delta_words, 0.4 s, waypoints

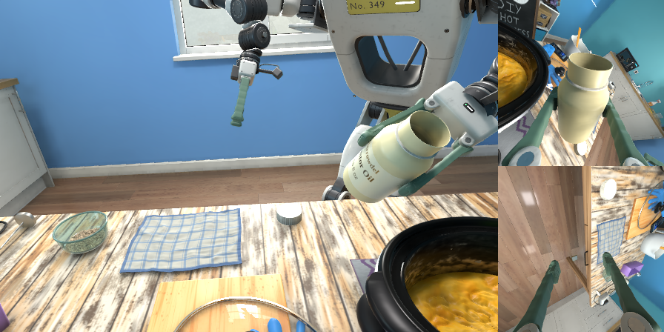R -50 278 863, -25 85 -46, 10 -45 -89, 90. L 204 214 414, -87 38 -32, -49 -59 64, 83. Camera 1234, -2 45 89, 100 5 0

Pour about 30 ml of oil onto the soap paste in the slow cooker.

R left 5 up 3 away 10 tipaway 0 L right 13 up 14 near 41 tipaway 16 ccw 6 tipleft 1 close 9
